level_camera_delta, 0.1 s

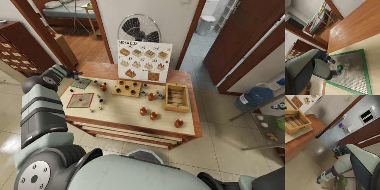R 506 327 128, 1 100 0, 23 -1 97, 81, tips 13 -10 103, 18 89 104, 3 90 105, -11 90 102. L -530 570 558, 0 100 0, 44 0 -90, 14, tips 12 -21 104, 13 -58 105, 6 -37 62, -9 -34 56. Base. Head 11 54. Camera 615, 0 81 58, 100 0 0

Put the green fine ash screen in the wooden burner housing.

R500500500500500500500 L500517500500500500500t500500500i499499500m500500501r500499500 B500500500
